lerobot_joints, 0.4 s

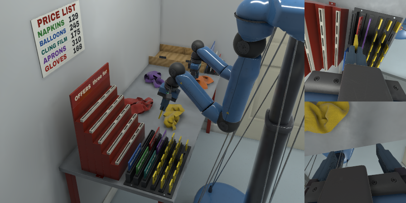R joints 24 -4 118 0 -114 -23, 371 -342 212, 0 0 -100, 0 -100 0, 94. L joints -18 -2 128 -5 -111 -74, 426 120 279, 26 0 -97, -97 0 -26, 5. Torso joints 845. Base. Camera 66 1286 1097, 28 -79 -54, -94 -34 1
{"right_j1.pos": 23.5, "right_j2.pos": -3.9, "right_j3.pos": 118.2, "right_j4.pos": 0.1, "right_j5.pos": -114.2, "right_j6.pos": -23.5, "right_grip.pos": 100, "left_j1.pos": -18.4, "left_j2.pos": -2.0, "left_j3.pos": 127.8, "left_j4.pos": -5.1, "left_j5.pos": -111.4, "left_j6.pos": -74.0, "left_grip.pos": 5, "t1.pos": 845.0, "forward.pos": 0.0, "left.pos": 0.0, "turn_left.pos": 0.0}

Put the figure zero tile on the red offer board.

{"right_j1.pos": 23.5, "right_j2.pos": -3.9, "right_j3.pos": 118.2, "right_j4.pos": 0.1, "right_j5.pos": -114.2, "right_j6.pos": -23.5, "right_grip.pos": 100, "left_j1.pos": -17.5, "left_j2.pos": 10.4, "left_j3.pos": 122.7, "left_j4.pos": -7.3, "left_j5.pos": -111.8, "left_j6.pos": -76.5, "left_grip.pos": 0, "t1.pos": 845.0, "forward.pos": 0.0, "left.pos": 0.0, "turn_left.pos": 0.0}
